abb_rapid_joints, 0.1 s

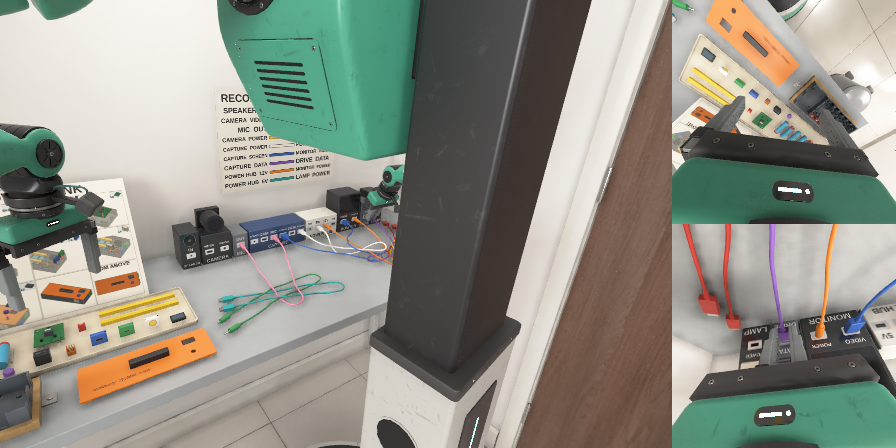R joints -5 42 -2 73 46 -42 -2, 507 -609 51, 49 -7 -87, 16 99 0, 15. L joints 19 68 -52 125 53 -78 77, 368 341 212, 0 0 -100, -41 91 0, 110. Torso joints 841. Base. Camera -291 397 548, 64 -66 -39, -70 -71 5
T_ROB_R: MoveAbsJ [-4.8,42.2,-2.1,73.2,45.8,-41.7,-1.8], vmax, fine, tool0;
T_ROB_R: g_MoveTo 14.6;
T_ROB_L: MoveAbsJ [18.5,68.2,-52.4,125.2,53.5,-77.9,76.5], vmax, fine, tool0;
T_ROB_L: g_MoveTo 110.0;
Set_torso [841.1];
Set_base [0.0,0.0,0.0];

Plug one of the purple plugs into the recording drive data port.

T_ROB_R: MoveAbsJ [-2.9,42.0,-2.9,71.4,46.0,-41.7,-2.7], vmax, fine, tool0;
T_ROB_R: g_MoveTo 0.1;
T_ROB_L: MoveAbsJ [18.6,68.1,-52.5,125.0,53.5,-78.1,76.5], vmax, fine, tool0;
